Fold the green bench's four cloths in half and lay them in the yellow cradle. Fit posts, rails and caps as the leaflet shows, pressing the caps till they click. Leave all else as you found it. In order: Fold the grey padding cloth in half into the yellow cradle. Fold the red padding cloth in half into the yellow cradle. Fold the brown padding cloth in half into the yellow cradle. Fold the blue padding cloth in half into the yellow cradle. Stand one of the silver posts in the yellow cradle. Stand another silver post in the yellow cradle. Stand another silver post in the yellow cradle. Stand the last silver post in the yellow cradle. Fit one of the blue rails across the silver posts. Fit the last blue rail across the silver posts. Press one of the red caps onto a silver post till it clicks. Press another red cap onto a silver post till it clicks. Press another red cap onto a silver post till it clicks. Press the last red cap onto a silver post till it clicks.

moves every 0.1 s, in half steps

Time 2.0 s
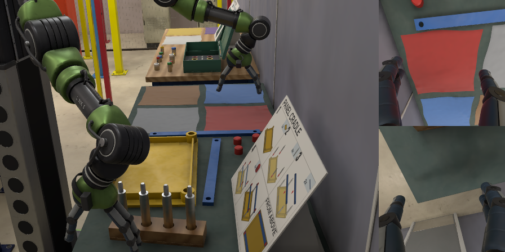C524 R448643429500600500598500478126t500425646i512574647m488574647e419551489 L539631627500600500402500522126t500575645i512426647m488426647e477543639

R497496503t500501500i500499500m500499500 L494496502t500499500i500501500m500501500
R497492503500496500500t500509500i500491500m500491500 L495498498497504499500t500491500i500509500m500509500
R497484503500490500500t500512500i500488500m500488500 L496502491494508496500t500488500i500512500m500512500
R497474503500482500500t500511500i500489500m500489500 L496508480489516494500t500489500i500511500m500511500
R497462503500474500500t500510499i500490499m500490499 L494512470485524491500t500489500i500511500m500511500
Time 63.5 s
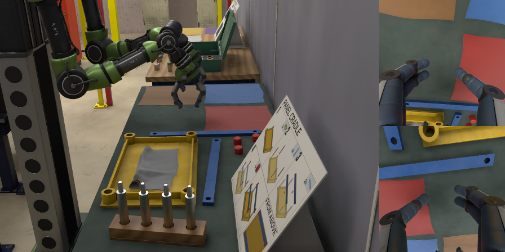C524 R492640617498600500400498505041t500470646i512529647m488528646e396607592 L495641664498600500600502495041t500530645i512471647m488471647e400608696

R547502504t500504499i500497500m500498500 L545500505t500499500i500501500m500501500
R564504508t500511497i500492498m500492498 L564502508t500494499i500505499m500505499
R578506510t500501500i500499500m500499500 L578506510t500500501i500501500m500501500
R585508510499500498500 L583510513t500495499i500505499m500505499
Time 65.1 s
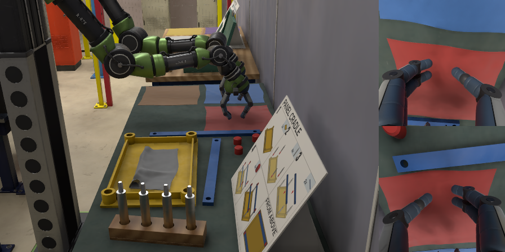C524 R537655620498600500400498504032t500475646i512524646m488524646e436593601 L539656668498600500600502495033t500525645i512476646m488475646e437596689

R525548498 L523548499
R516538497 L515538500
R508524499 L508522499
hold
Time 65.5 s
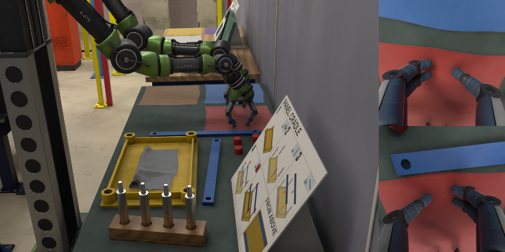C524 R540663620498600500400498504032t500475646i512524646m488524646e440590602 L542663668498600500600502495033t500525645i512476646m488475646e442593688

hold
hold
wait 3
R497496499 L499498498
hold
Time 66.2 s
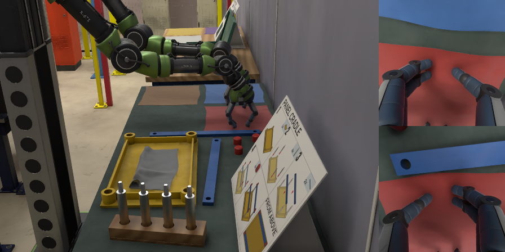C524 R540663620499600500400499504032t500475646i512524646m488524646e440590602 L542663668498600500600502495033t500525645i512476646m488475646e442593688

hold
hold
L498498501
R497502499 L498500501
R497504499 L498504501
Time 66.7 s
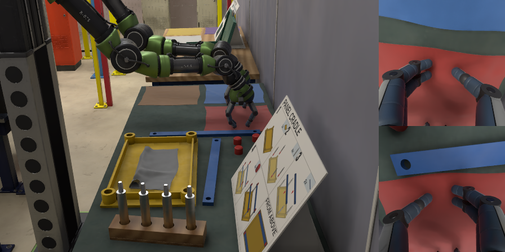C524 R540663620499600500400499504032t500475646i512524646m488524646e440590602 L543663667498600500600502495033t500525645i512476646m488475646e442593688

R497506499 L498506501
R497506499 L498506501
R497506499 L497506499
R497506499 L497506499t500501501
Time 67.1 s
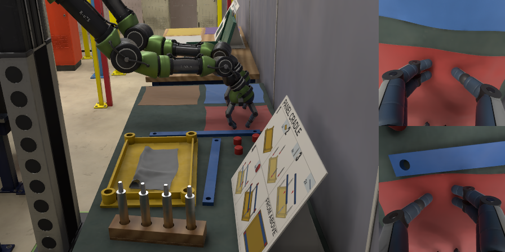C524 R540664620499600500400499504032t500475645i512524646m488524646e441590602 L543664667499600500600501495032t500525645i512475646m488475646e442593688

Rt500499500
R497506499
hold
R497506499 Lt500500501i500502500m500502500
Rt500505499i500496499m500496499 Lt500495499i500504499m500504499
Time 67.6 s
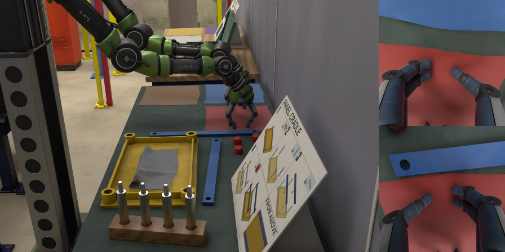C524 R541664620499600500400499504032t500475645i512525646m488525646e441589602 L543664667499600500600501495031t500524645i512475646m488476646e443593688

Rt500511497i500491498m500491498 L496508500t500489497i500509498m500509498
Rt500515495i500487497m500488497 Lt500485495i500512497m500511497
Rt500517494i500486496m500487496 L494506500t500485495i500511497m500510497
Rt500512496i500485496m500490497 Li500509498m500507498
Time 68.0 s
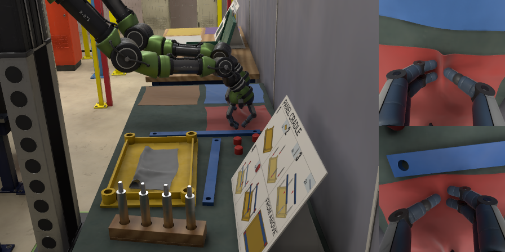C524 R540665620499600500400499504005t500491640i512515644m488512643e441589602 L543665667499600500600501495006t500510641i512486644m488487643e443593688

Rt500490505i500504502m500506503 L498502501500500500500t500496500i500506499m500503500
R500502500t500487506i500507504m500509504 L498502501t500501502i500501501m500500501
Ri500510504m500509504 L496504500t500504503i500499501m500498502
R494506500t500491503i500508503m500508503 L496506500t500504503i500499502m500498502
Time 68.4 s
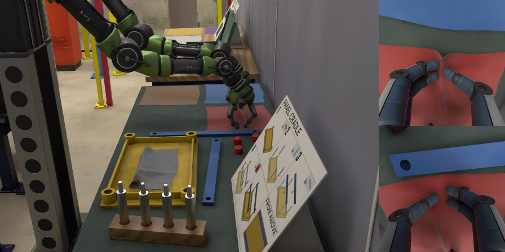C524 R541664620499600500400499504013t500485644i512516645m488515645e441589602 L543665667499600500600501495005t500510642i512488644m488488644e443593688

Rt500492503i500508503 Lt500504502i500498502m500498502
Rt500492503m500507503 Lm500497502
R496508500t500495502i500504502m500504502
R496508500t500501500i500499500m500499500 Lt500503502i500497502m500496502
Rt500506498i500495499m500495499 Lt500504502i500496502
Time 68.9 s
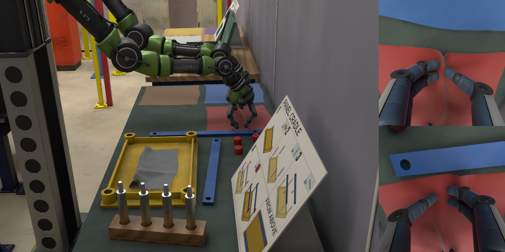C524 R541664620499600500400499504016t500483645i512516646m488516646e441589602 L543665667499600500600501495007t500512644i512488645m488488645e443593687

R496506500t500512496i500491497m500490497 Lt500505502m500496502
Rt500518492i500486495m500486495 L496506502t500504502i500499502m500498502
Rt500518491i500483493m500483493 Lt500499500i500500501m500500501
Rt500511495i500489496m500487496 Lt500494498i500504499m500504499
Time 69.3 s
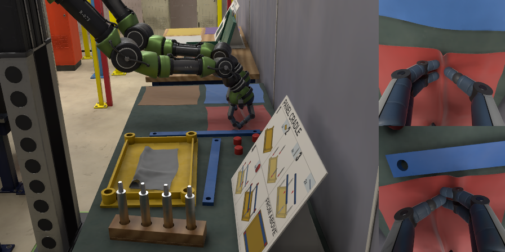C524 R540665620499600500400499504000t500499638i512505642m488505642e441589602 L543664667499600500600501495007t500512644i512488645m488489645e443593688

R500500500t500487507i500508504m500508504 Lt500490496i500507498m500506498
R498500501m500508504 L496506500t500490496i500508498m500507498
R497504499t500492505i500504503m500505503 L498504501t500490496i500510497m500509497
R496508500t500500501i500500501m500500501 Lt500493497
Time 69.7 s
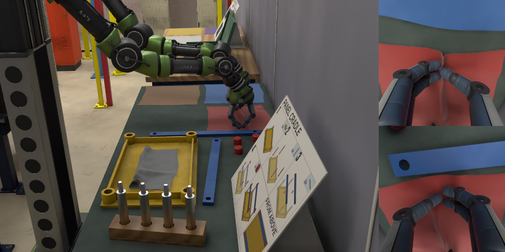C524 R540665620499600500400499504000t500492643i512509645m488508645e441589602 L543665667499600500600501496000t500505642i512491644m488492644e443593688

R497508499t500504498i500497499m500497499 Lt500494498i500507498m500506498
Rt500505498i500495499m500495499 L498504501t500493497i500507498m500507498
R497506499t500509496i500492497m500492497 Lt500491496i500509497m500509497
Rt500510495i500490496m500490496 L498506501t500488493i500512495m500512495
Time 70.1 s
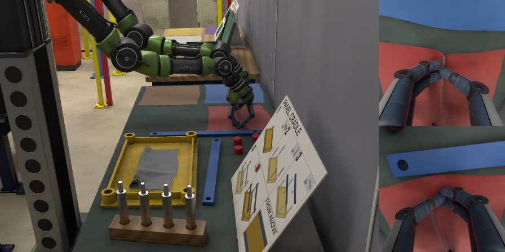C524 R540665620499600500400499504000t500497641i512506644m488506644e441589602 L542665667499600500600501495000t500505642i512492645m488492645e443593688

Rt500514492i500487494m500487494 Lt500484491i500514493m500514493
Ri500487494m500486494 Li500514493m500515493
R500500500t500493505i500503503m500507503 L500500500i500514494
Rt500494506i500502504
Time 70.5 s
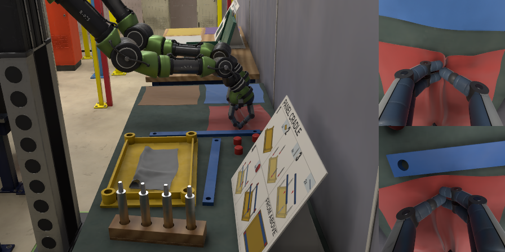C524 R540665620499600500400499504000t500497642i512505644m488506644e441589602 L543665667499600500600501495000t500504642i512493644m488493644e443593688

Ri500501503m500507503
Rt500500503i500498502
Rt500502501i500497501
Rt500503501i500496500 Lt500484491
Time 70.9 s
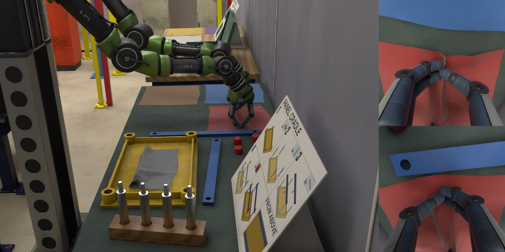C524 R541664620499600499400499504000t500497646i512505647m488511646e441589602 L543665667499600500600501495000t500504642i512493644m488493645e443593688

R496502500t500505498i500495498m500496499
R498496501t500513492i500488494m500488495
R498492501503500501500t500508494i500492495m500492496
R503490501t500491500i500507499m500507500
R503492501t500478502i500517500m500520502
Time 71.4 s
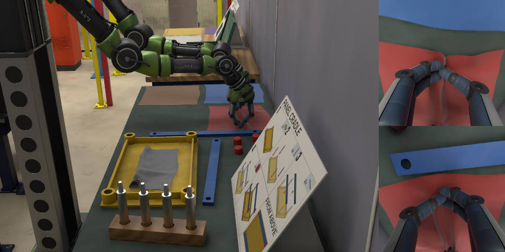C524 R541663620499600500400499504000t500498643i512505646m488507644e441589602 L543665667499600500600501495000t500504642i512493644m488493645e443593688

R503498503t500473502i500521501m500521502
R503502503t500478501i500521501m500517501
hold
Rm500504500
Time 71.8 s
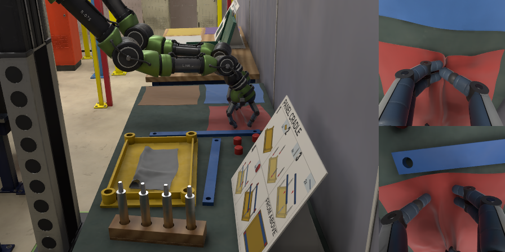C524 R542664621498600501400498504040t500471645i512527647m488529646e442589602 L543665667499600500600501495000t500504642i512493644m488493645e443593688

Rt500498500
hold
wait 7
R497502499
R497504499
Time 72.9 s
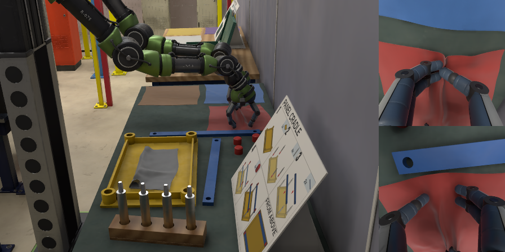C524 R542664620499600501400499504043t500469645i512530647m488530646e442588602 L543665667499600500600501495000t500504642i512493644m488493645e443593688

R497508499
R498508501
R498510501
hold
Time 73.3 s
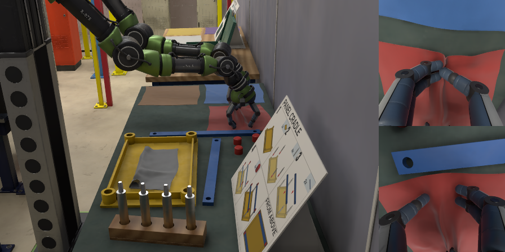C524 R542664620499600500400499504043t500470645i512531646m488530646e443588602 L543665667499600500600501495000t500504642i512493644m488493645e443593688

R497508499t500498501i500499500
R496506500
hold
Rt500499501
Rt500506499i500495499m500495499
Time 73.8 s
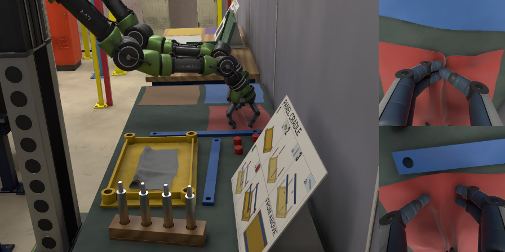C524 R542664620499600501400499504043t500470645i512531646m488530646e443588602 L543665667499600500600501495000t500504642i512493644m488493645e443593688

Rt500512497i500491498m500491498
R496506500t500515496i500489498m500488498
Rt500516496i500489498m500489498
R496504500i500491498m500492498
